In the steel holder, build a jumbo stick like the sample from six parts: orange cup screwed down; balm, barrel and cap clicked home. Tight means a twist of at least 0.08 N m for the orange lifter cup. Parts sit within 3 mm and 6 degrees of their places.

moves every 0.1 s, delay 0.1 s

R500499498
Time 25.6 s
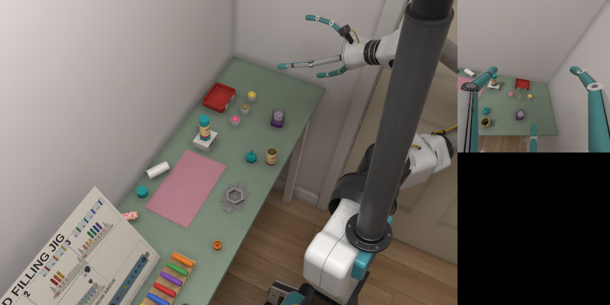C553 R551700483434550556570514570175t500404700i583548700m417548700e676705433

B495500500
B483500500
B468500500
B454500500
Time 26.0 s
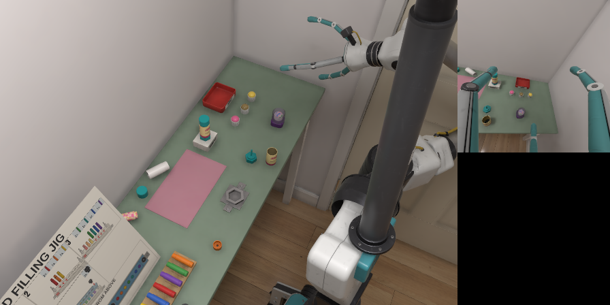C553 R554700481434551555570514570175t500404700i583548700m417548700e678706432

R501497497 B445500500
B442500500
B445500500
B454500500
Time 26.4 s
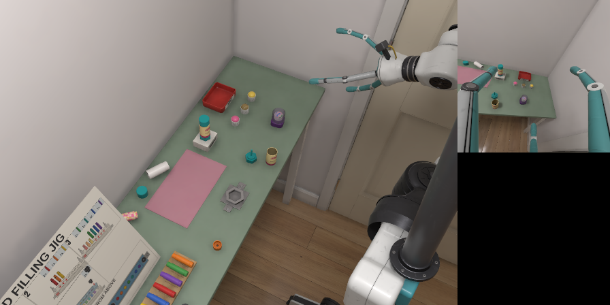C553 R573700467434550556570514570175t500404700i583548700m417548700e695705420

B468500500
B485500500
hold
hold
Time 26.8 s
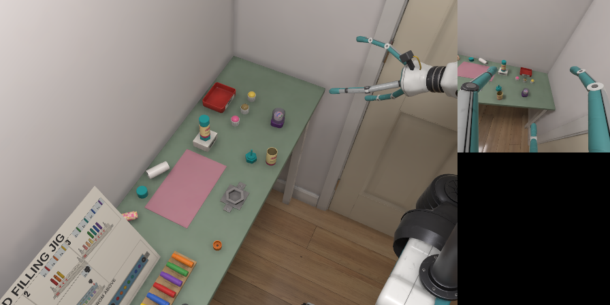C553 R582700460434550556570514570175t500404700i583548700m417548700e706705411

hold
hold
hold
hold
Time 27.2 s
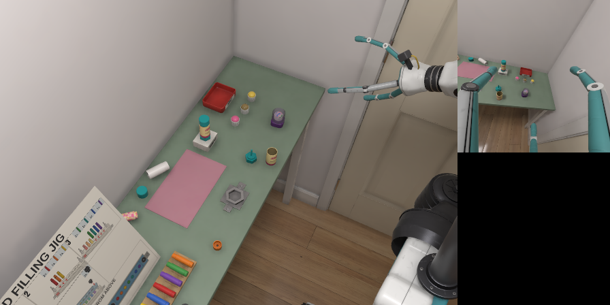C553 R581700461434550556570514570175t500404700i583548700m417548700e706705412

R490494507497501502500t500505500i496498500m504498500
R479491515493503504500t500510500i491495500m509495500
R463496519487505507500t500512500i490494500m510494500
R451506517483507509500t500511500i491495500m509494500
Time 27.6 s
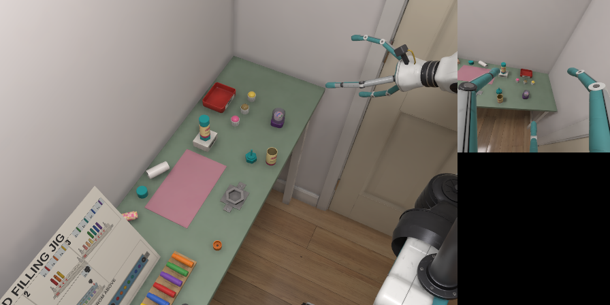C553 R578699464434551554571519568162t500412700i576544700m424544700e704704415

R445518509480508510500t500511500i491495500m509495500
R444527503479509511500t500511500i491495500m510495500
R445534498478510510500t500511500i491494500m510495500
R448538495478510510500t500511500i491494500m509494500
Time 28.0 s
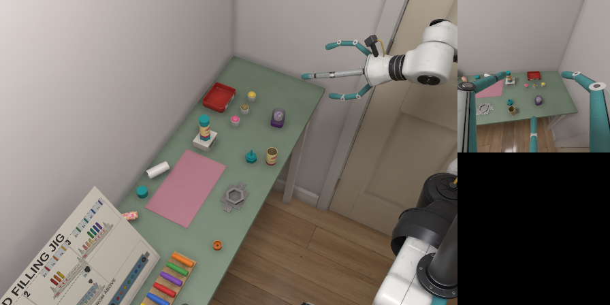C553 R560705467432556548573541555133t500428700i564537700m437537700e692700433

R451541492478510510500t500511500i490495500m509494500
R455544491478510510500t500511500i490495500m510494500
R458546488478511509500t500511500i490495500m510495500
R461549487478511508500t500511500i490494500m510495500
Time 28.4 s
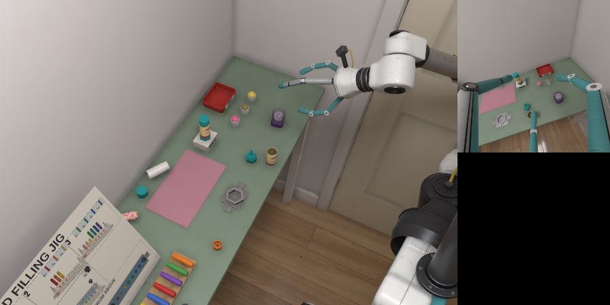C553 R544719465431560541572560533104t500443700i551530700m449529700e679703445

R464551485479510507500t500512500i490494500m510494500
R467553484479510507500t500512500i490494500m510494500
R471554483480510506500t500512500i490494500m510494500
R473556483481510506500t500512500i490494500m511494500
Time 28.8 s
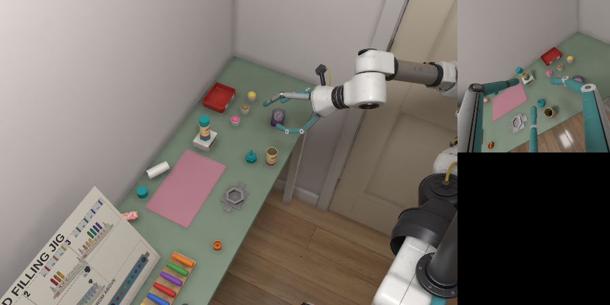C553 R533737461431563535569571509073t500459700i538522700m462522700e669707453

R475558486482510505500t500505500i491494500m509495500
R477557489483509505500t500504500i495497500m505497500
R481551492486507503500t500504499i497498499m503498499
R485544494490505502500t500509498i492496498m508495498e491510505
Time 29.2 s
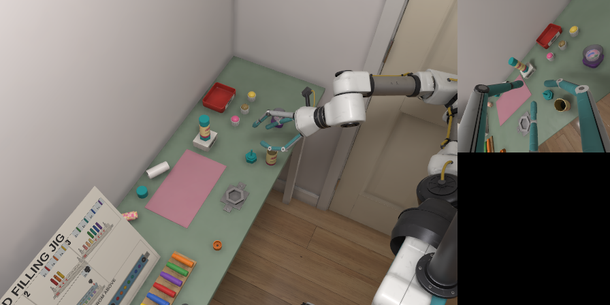C553 R524756456430566529565575486052t500468700i529516700m472516700e661713457

R490533496493504502500t500499500i499500500m501500500
R494524497496503501500t500497501m498501501
R496514497497502501500
hold
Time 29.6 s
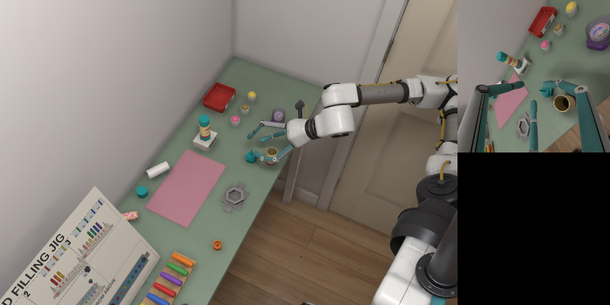C553 R521767455431567527563574477049t500469700i527516699m474515700e657716458

hold
R500499499
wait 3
R500498498
R501497497
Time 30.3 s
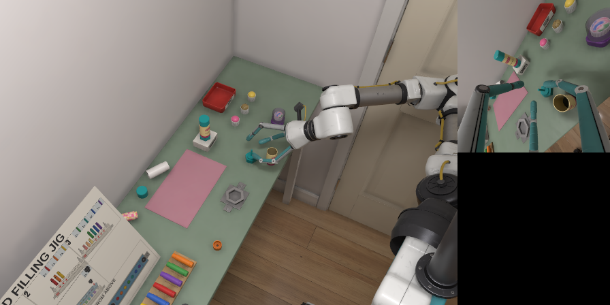C553 R520768455430567526562574476050t500469700i527516700m473515700e657717458

hold
hold
R500498498
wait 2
R497505500
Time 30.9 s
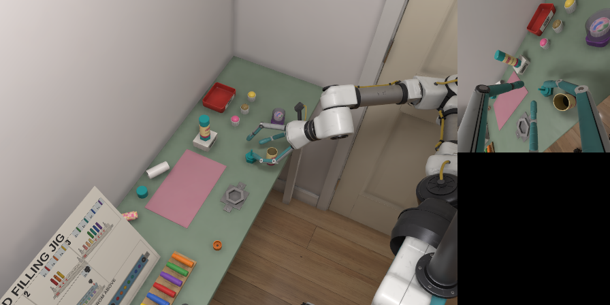C553 R521768455430567526563574476050t500469700i527516700m473515700e657717458

R494511501
R491519502
R491523502
R493523502
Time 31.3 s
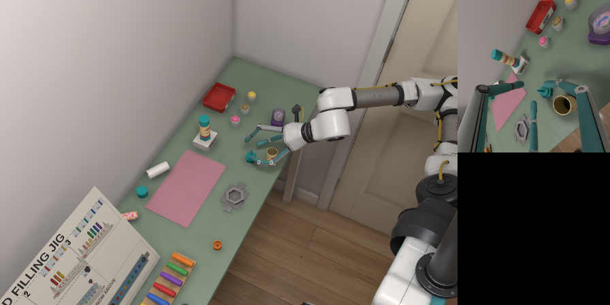C553 R519772456430567526562574476050t500469700i527516700m473515700e655718459

R495521501
R497517500
R498514499
R498510498
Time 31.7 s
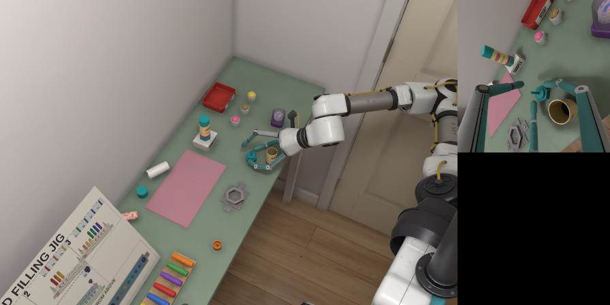C553 R517779456430567526563574476050t500469700i527516700m473515700e653721459

R499507499
R499503499
hold
hold
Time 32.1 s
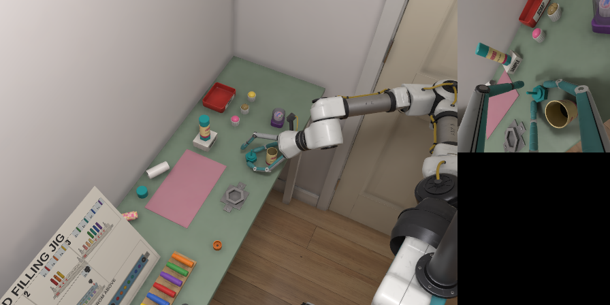C553 R517782457430567526562574476050t500469700i527516700m473515700e653722459

hold
Ri496497502m506496501
Ri489493497m511494497
Ri489493497m511494497
Ri488494497m511494497
Ri487497497m512496497
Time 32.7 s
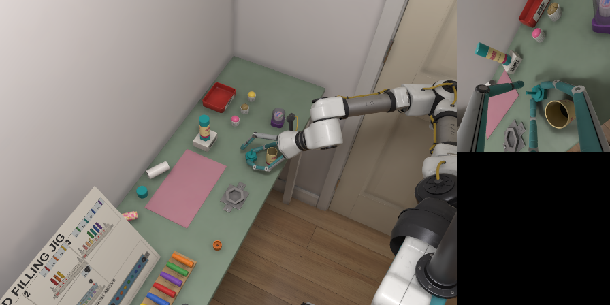C553 R517782457431567526563574476040t500469700i522510699m479510699e653722459

Rm513498497
hold
hold
hold
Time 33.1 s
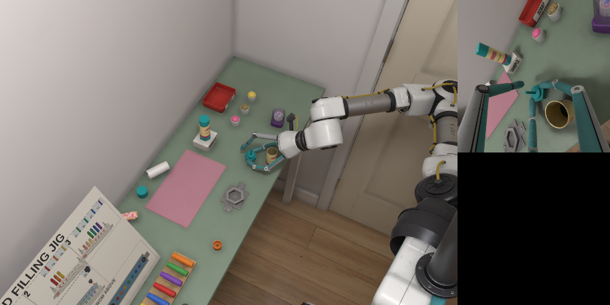C553 R517782456430567526562574476039t500469700i521509699m479509699e653722459

R498485494500494498500m512499497
R495472486500486496500
R489469471500473495500
R483477455500462494500
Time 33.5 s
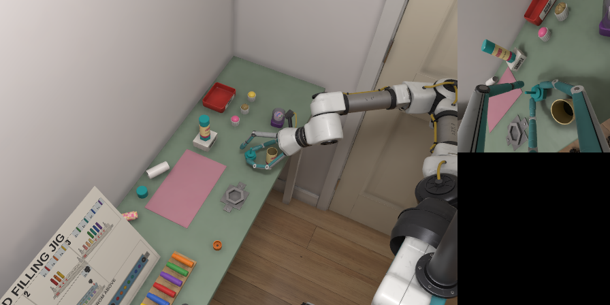C553 R516777454430569520566572481039t500469700i521509699m479509699e653721459

R477489442500454495500
R473497436499451498500
R475503440499455501500
R479506449498462503500
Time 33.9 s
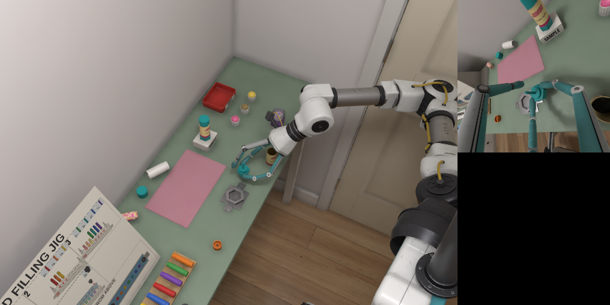C553 R509774434433573486571568516039t500469700i521509699m479509699e646724461

R485507462498471503500e476518502
R490508472499479503500
R494505483499487502500
hold
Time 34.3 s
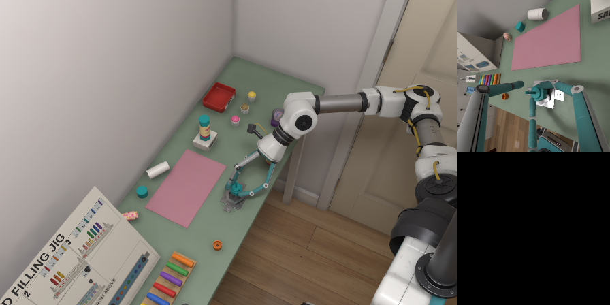C553 R504776420439571464561571536039t500469700i521509699m479509699e636730462

hold
R500499498
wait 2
R500500499
R500501499
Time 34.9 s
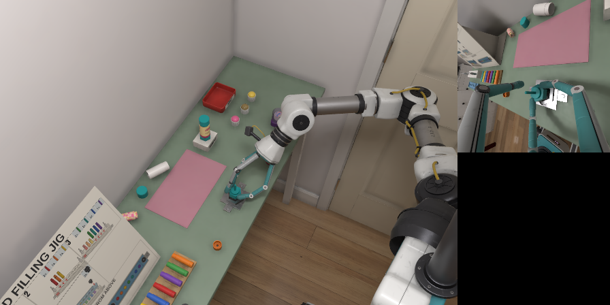C553 R504777419440570461559572538039t500469700i521509699m479509699e635731462

R500503499
R500504499499501501500
R500505499
R501505499
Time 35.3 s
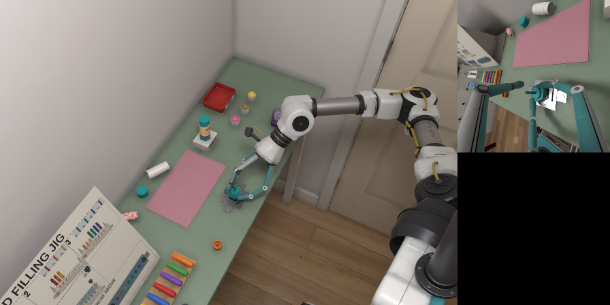C553 R504778419440569461559572537039t500469700i521509699m479509699e635732462

R501505499
R500506499
R500506499
R500506499
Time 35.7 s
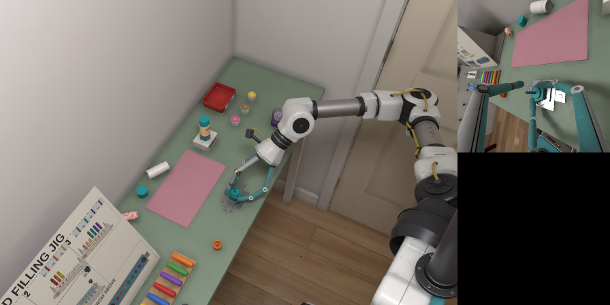C553 R504780419439569461559572537039t500469700i521509699m479509699e636733462

R500504499
hold
hold
hold
R500501498i507504500m493504500
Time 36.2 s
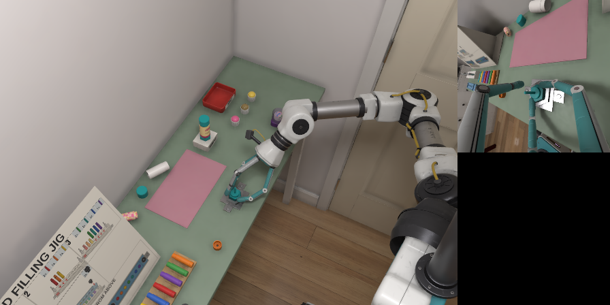C553 R504782420439569461558573536038t500469700i521508698m479508698e636733462

Rm494504500
Rm494505500
Ri508507501m493507501
Ri508509501m492509501
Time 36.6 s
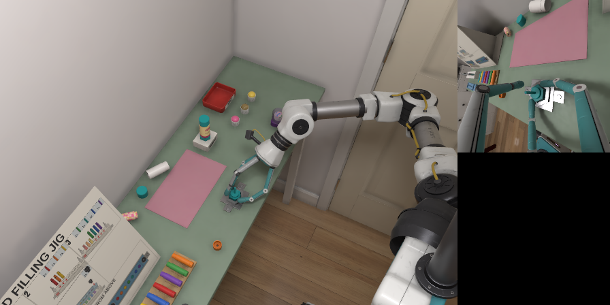C553 R504782420439569461558573536043t500469700i525509698m476509698e636733462

Ri508510502m492510502
hold
Ri495495500m501502502
Rm503502502
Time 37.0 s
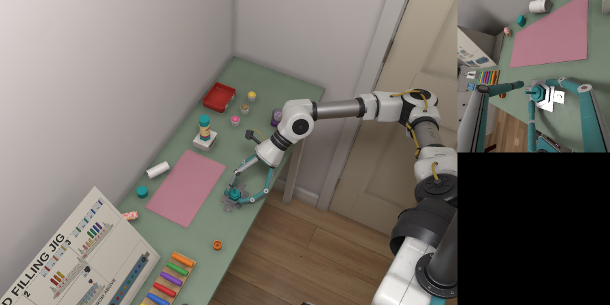C553 R503781420439569461558573536053t500469700i533518699m473510697e636733462

Rm505503502
Ri493495498m504506502
Ri492496498m502509502
Ri491498498m498512501
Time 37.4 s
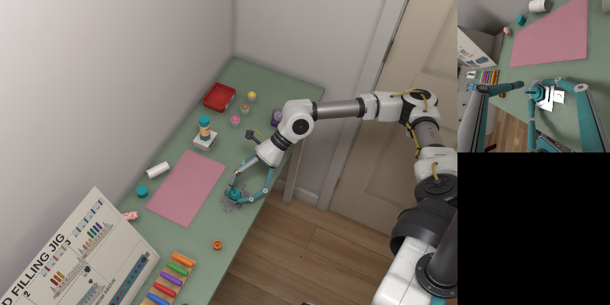C553 R504782420439569461558573536044t500469700i528510698m476508699e636733462

Ri491500498m495513501
R501493498i496500499m498506501
R501479498i501499500m501499500
R500460495504497499500t500499500i502500500m500499500
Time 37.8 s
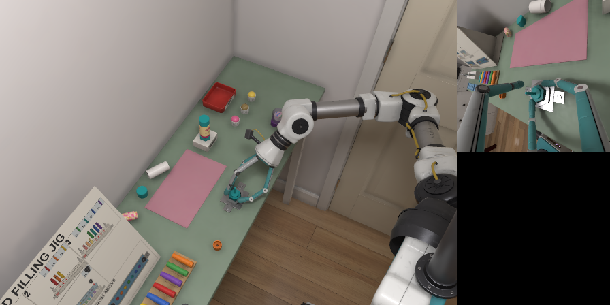C553 R503781420439569461559573536045t500469700i526511698m475511699e635733462

R497442491510492499500i503502501m497500500
R494440483517485498500i501504501m497505501
R491450473524478496500i500504501
R488466466529473495500m499504501e434475506
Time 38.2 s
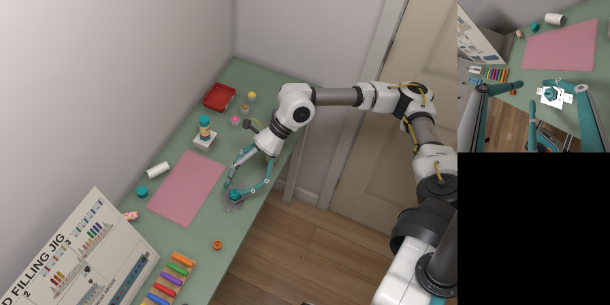C553 R503765417444574463555567550049t500468700i528513699m473513699e630728464

R486479460531469494500m500502500
R485489458530467493500i500501500
R485497456528466491500
R484504454526465490500
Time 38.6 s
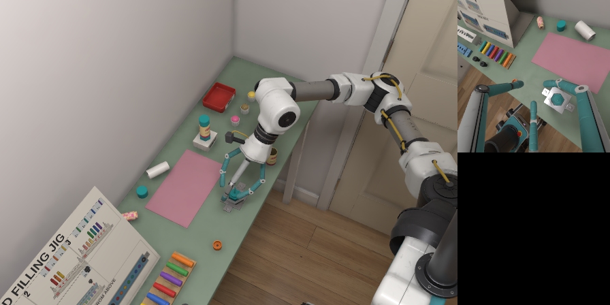C553 R500759405460588473535541584051t500468700i528515699m473516700e607720465

R484510454524464489500
R484517453523463488500
R484524454521462487500
R485529457518464487500
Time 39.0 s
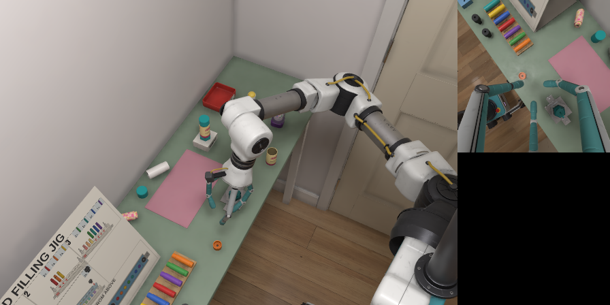C553 R496764391480597486500514599051t500468700i528515699m473516700e580714457

R487531464514468488500
R491530472510475490500
R494526480507482492500
R497519487504488495500
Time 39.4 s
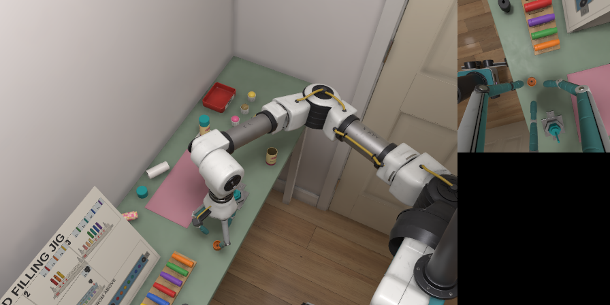C553 R492774381496600498466501594051t500468700i528515699m473516700e559713445

R499511493
hold
hold
hold
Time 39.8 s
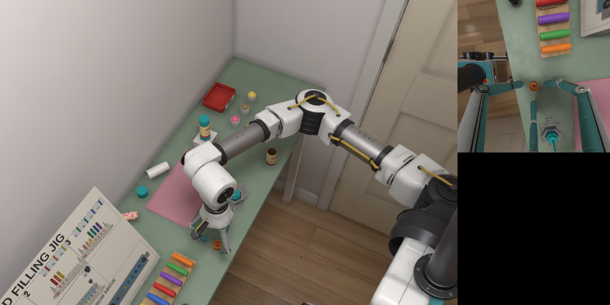C553 R492778379500600500459500591051t500468700i528515699m473516700e555714441

hold
R499509499t500505500i496498500m505498500
R499518499500501499500
R499522499t500504500i496498500
R500517499t500505499i494497499m506496499
